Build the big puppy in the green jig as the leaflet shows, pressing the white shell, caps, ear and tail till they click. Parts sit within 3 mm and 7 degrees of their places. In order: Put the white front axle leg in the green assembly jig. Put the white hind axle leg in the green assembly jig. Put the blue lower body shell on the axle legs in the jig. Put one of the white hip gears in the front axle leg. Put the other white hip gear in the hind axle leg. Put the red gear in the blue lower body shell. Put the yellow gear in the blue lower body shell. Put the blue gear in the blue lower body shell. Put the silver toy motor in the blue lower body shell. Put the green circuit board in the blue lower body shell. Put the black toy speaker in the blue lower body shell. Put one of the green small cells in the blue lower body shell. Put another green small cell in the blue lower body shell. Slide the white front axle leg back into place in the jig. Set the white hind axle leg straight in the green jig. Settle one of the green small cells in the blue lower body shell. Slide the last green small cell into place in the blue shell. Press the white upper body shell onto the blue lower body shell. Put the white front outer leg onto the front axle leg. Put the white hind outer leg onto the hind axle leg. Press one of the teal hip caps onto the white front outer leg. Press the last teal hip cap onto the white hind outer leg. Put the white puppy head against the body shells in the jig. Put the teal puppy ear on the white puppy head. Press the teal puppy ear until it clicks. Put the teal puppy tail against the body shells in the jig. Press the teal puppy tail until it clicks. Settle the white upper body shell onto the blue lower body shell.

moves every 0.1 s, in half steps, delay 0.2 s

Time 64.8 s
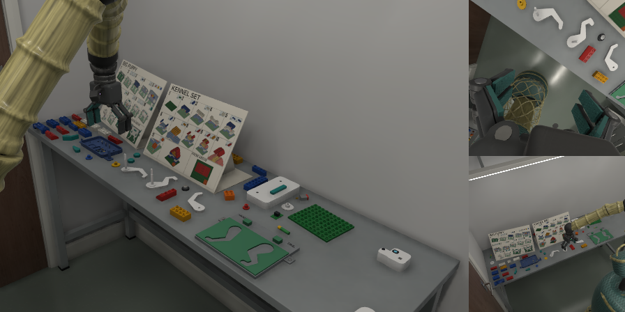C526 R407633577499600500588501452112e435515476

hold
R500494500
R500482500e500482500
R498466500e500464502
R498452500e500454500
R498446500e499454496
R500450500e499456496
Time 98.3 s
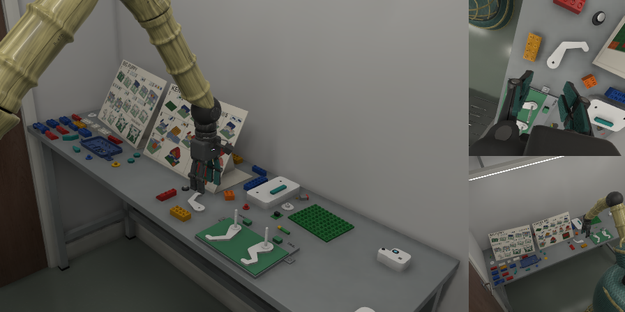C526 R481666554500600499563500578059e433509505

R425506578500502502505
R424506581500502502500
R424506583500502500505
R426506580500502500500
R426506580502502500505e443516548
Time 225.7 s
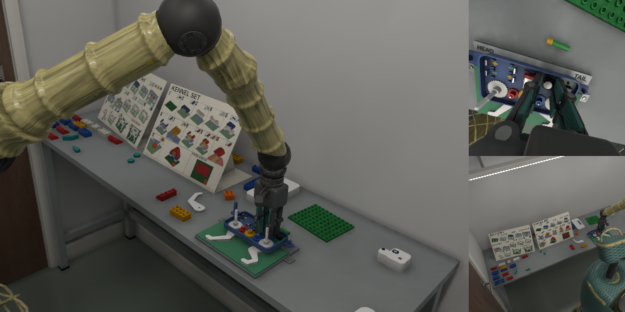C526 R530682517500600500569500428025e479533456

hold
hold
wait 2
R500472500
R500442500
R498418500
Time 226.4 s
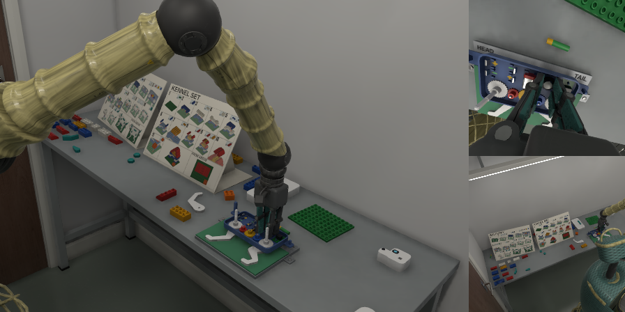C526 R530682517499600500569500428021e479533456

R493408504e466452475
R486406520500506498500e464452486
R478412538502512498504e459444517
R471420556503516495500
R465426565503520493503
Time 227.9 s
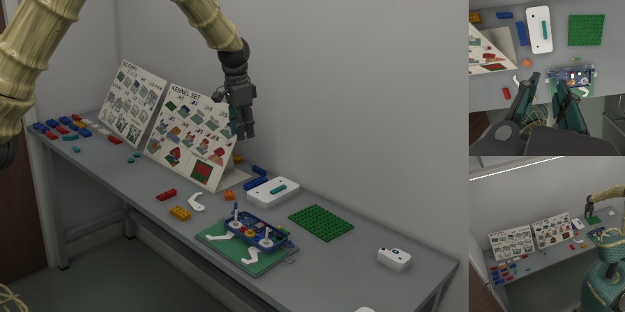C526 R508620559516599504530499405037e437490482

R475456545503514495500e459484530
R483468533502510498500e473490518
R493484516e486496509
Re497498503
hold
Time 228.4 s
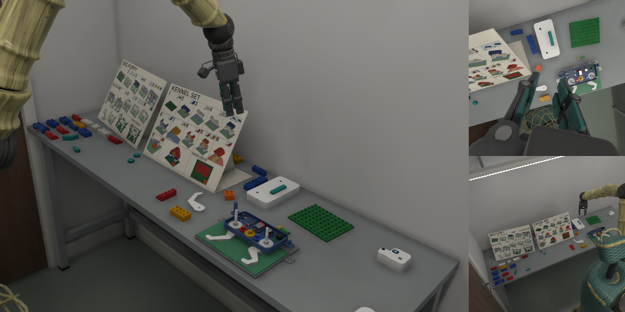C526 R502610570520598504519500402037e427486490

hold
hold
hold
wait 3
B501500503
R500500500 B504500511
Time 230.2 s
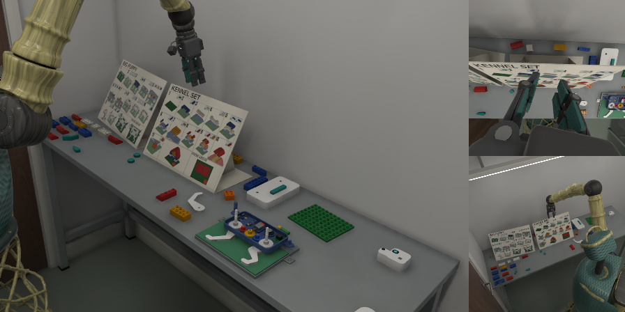C526 R460610654518598511554500416037e418485552

B526502570
B523502563
B521501553
R501496496 B517501543
R503498495 B513501534
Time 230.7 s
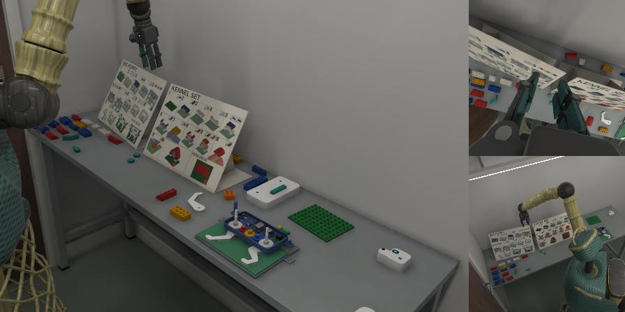C526 R419610696515598515572500431037e404485584

R503498495 B508501523
B503500510
R505496495
hold
hold
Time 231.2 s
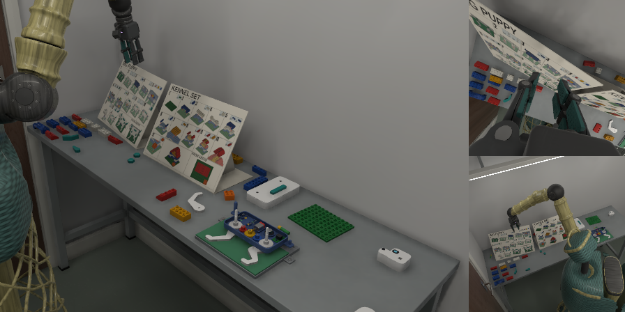C526 R402609708513598516578500437037e394485599

R496502501
hold
R500498498
hold
hold
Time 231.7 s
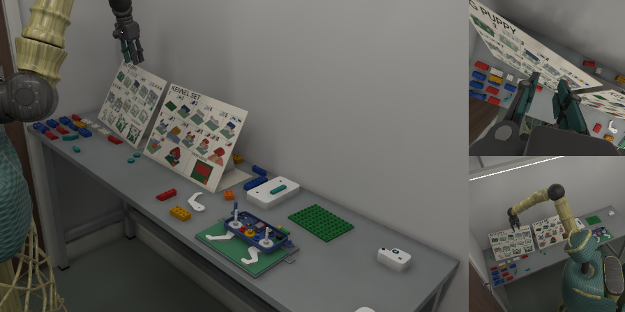C526 R402610708513598516578500437037e395485599

R495500524500512500500
R494498544500524500500
R491500559500530500500
R491500559500530500500
R494498546500524500500
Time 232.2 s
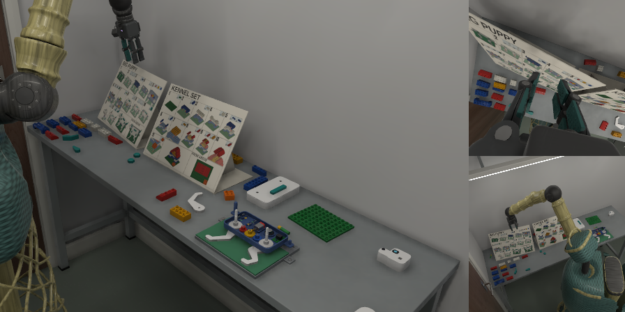C526 R401609715515598514570500429037e391487603

R496498530502516500500
R497498515502508500500
hold
hold
hold
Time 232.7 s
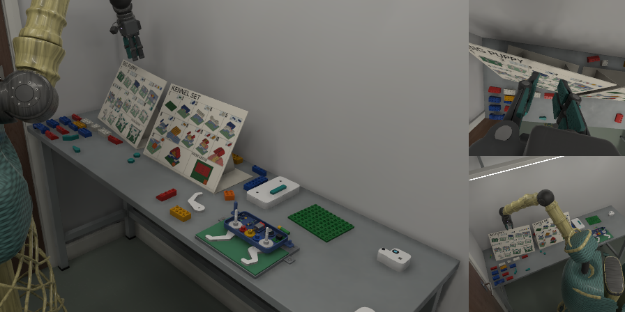C526 R400610724517598512557500418037e382491613

B500500505
B500500519
R496500501 B500500536
R492500502 B500500545
B500500541
B500500527
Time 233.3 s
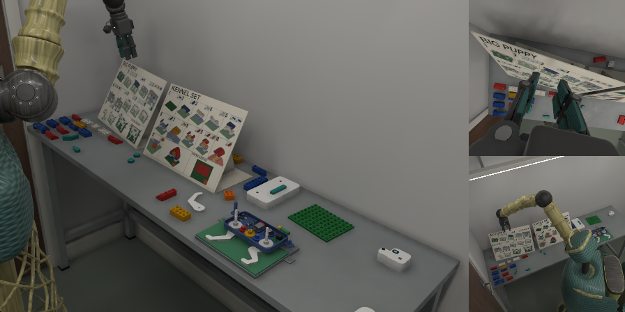C526 R384610730516598513563500423037e373491619

R505498497
R508498498
R504500499
hold
hold
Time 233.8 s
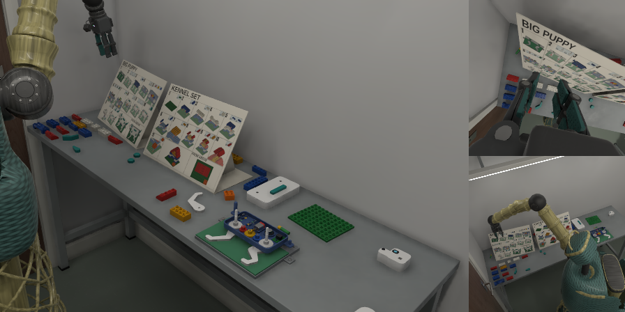C526 R370609734515598514568500427037e368491622

hold
hold
R482496520500506500500
R464490543500514500500
R447488565500520500500
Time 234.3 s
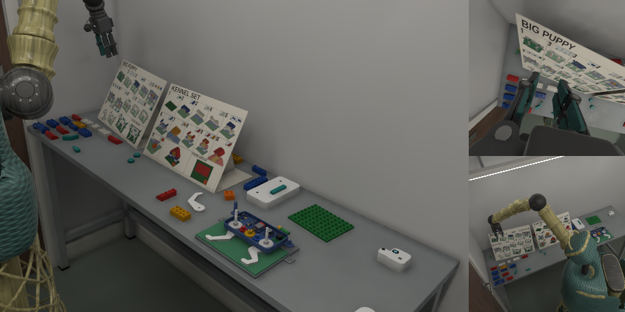C526 R369609734515598514568500426037e366492623

R437488576498524502500
R434494578494512508500
R433502576489498515500e507564570
R442514568488488519500
R456530559486486521500
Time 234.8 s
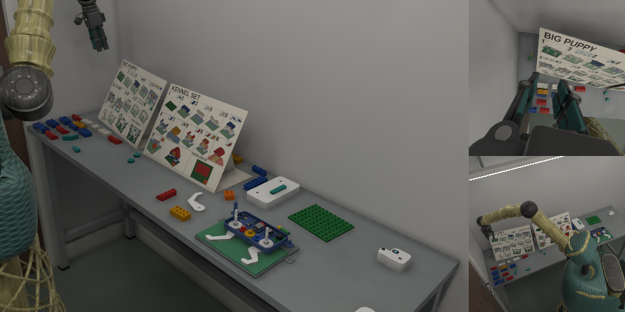C526 R353607753513599508557499418037e357505639

R472550547489492517500
R488568540494500512500
R501574531500504502500
R507572523505508495500
R510568516506510492500
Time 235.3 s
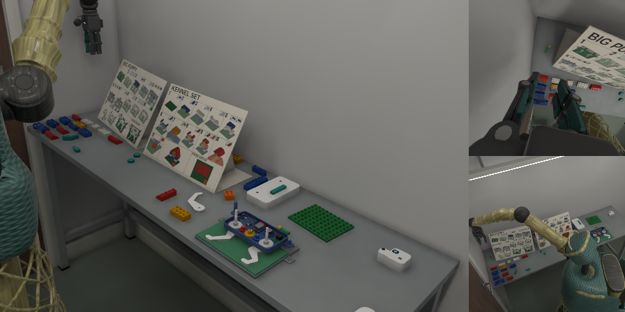C526 R345617766499600499562499421037e360521653

R511566514506510492500
R515566513506510492500
R518568515506512492500
R518568515507512494500e490534521
R515568513505512495500e490538521
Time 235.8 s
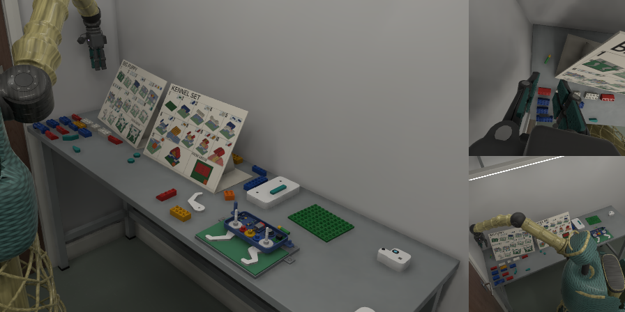C526 R348637771505600502554499416037e355531660

R515566511505512493500e486540521
R515568511505512493500
R515566513505514493500
R517566513505514493500
R515568511505512493500
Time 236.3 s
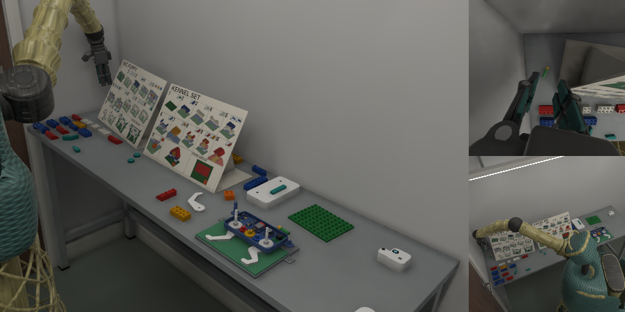C526 R352656775512599505544500410037e352542666

R515566511505512493500
R515554511503510493500
R510542508501508496500
R505522503502504498500
hold
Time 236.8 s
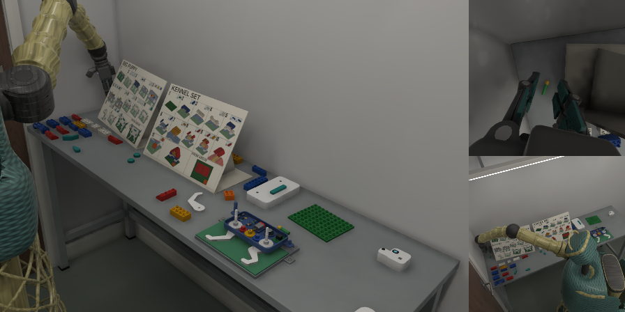C526 R357674779519598506533499406037e347556671

hold
hold
hold
hold
hold
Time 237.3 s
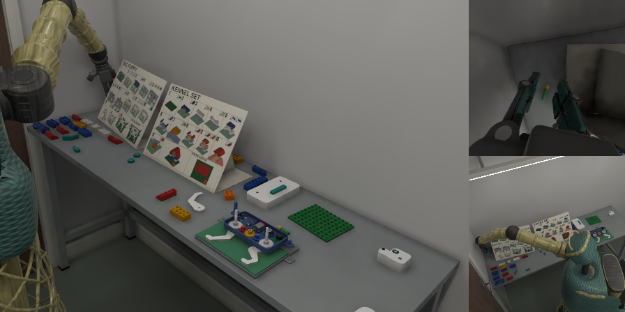C526 R358677779520598506531500405037e346559672

hold
hold
hold
R498498500
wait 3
R492514490502500500484
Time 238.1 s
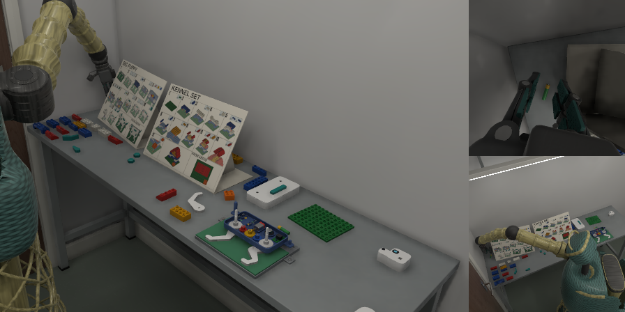C526 R357677779520598506531500405037e346559672

R483530481
R484538483
R492540492
R500538498
R502530500
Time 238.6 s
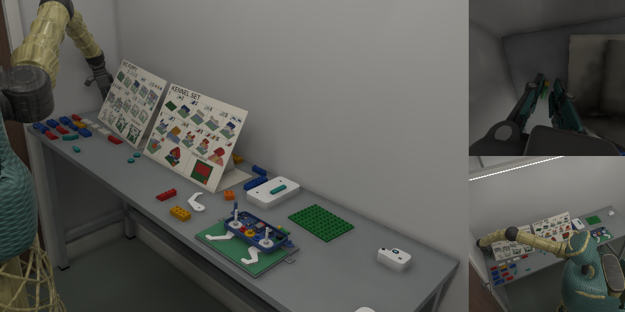C526 R355683777520598507531500405021e344559672

R500514498
hold
hold
R500498500500500500479
hold
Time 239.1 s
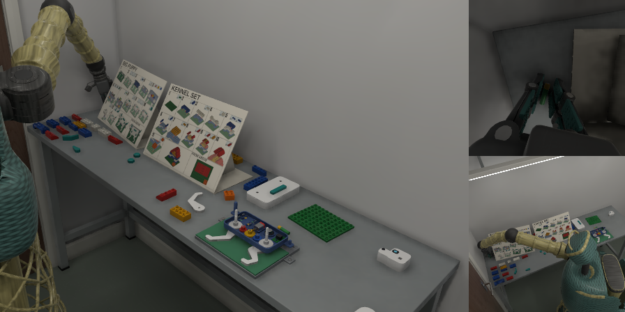C526 R355689776520598507531500405021e343564673

hold
hold
hold
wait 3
R500472498
R497446497
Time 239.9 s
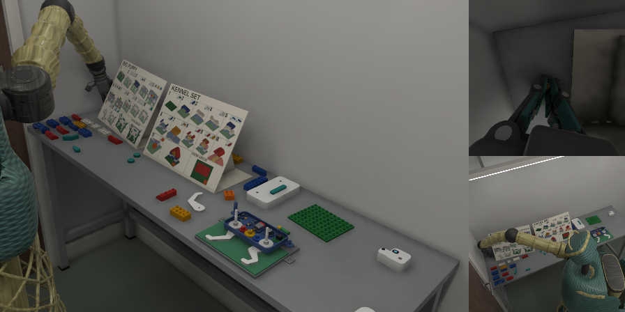C526 R355689777520598507531500405009e343564673

R489434488498500502500
R478438476
R463450465499500504500
R453464455497500507500e497444476
R450472450495500507500
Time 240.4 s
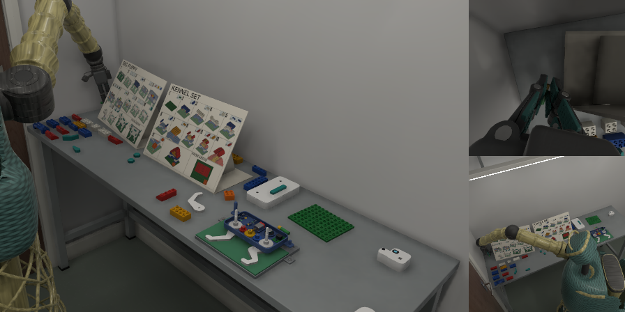C526 R350674772518598507531501405009e342549668

R452474449496500509500
R450474450496500509500
R450474450495500507500
R449474448495500507500
R449474448496500509500
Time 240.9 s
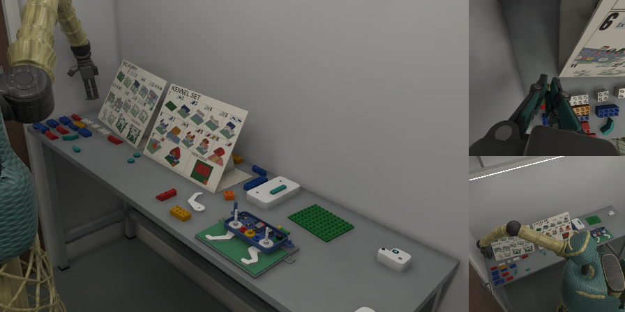C526 R338668760511599504531501405009e341538662

R452474449496500509500
R452474449496500509500
R451476447496500511500
R453478445496500511500e511460475
R454478441496500509500e508460474
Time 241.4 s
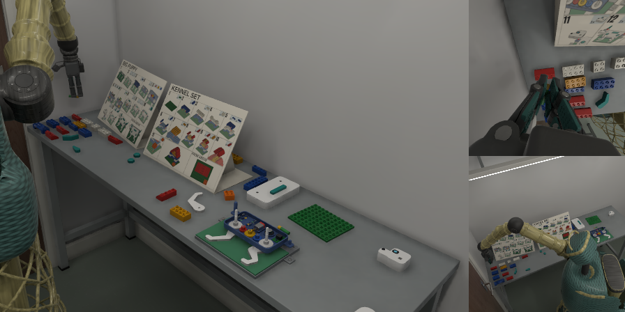C526 R325661746503600502531501405009e339526654

R455480438e497462470
R464486430500500500500e479462462
R477494423501498494500e463460455
R500510416502498491500
R523526413502496491500
